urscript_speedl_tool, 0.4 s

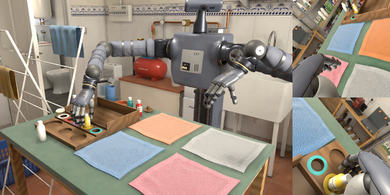R -269 445 1025, 0 100 0, -35 0 -94, 52, tips 15 13 125, 21 80 125, 3 81 126, -12 81 122, -28 83 110. L 279 315 884, 0 100 0, 98 0 17, 96, tips 15 12 123, 21 -106 124, 4 -106 125, -13 -107 122, -28 -104 102. Base. Camera 507, 0 32 95, 100 1 0

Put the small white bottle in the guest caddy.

speedl(in_tool([-0.001, -0.001, -0.081, 0.00, 0.00, 0.00]), a=5) # right
rq_move(117) # right
set_thumb([0.000, 0.000, 0.000]) # right
set_index([0.000, 0.000, 0.000]) # right
set_middle([0.000, 0.000, 0.000]) # right
set_ring([0.000, 0.000, 0.000]) # right
set_little([0.000, 0.000, 0.000]) # right
speedl(in_tool([0.000, 0.000, 0.000, 0.00, 0.00, 0.00]), a=5) # left
rq_move(0) # left
set_thumb([0.000, 0.000, 0.000]) # left
set_index([0.000, 0.000, 0.000]) # left
set_middle([0.000, 0.000, 0.000]) # left
set_ring([0.000, 0.000, 0.000]) # left
set_little([0.000, 0.000, 0.000]) # left
set_base([0.000, 0.000, 0.000])
